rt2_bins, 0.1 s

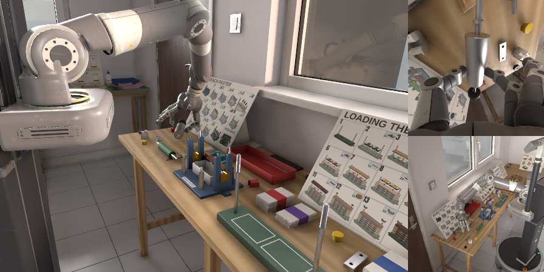R 423 574 65, -28 25 -93, -92 22 33, 36, tips 0 -31 175, 30 105 171, 0 27 177, -30 106 171. Base. Camera 236 -723 463, 21 92 -32, 98 -22 2

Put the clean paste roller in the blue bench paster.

0 128 128 128 128 128 128 220 128 128 128 128 127 129 128 128 128 128 126 129 128 128 128
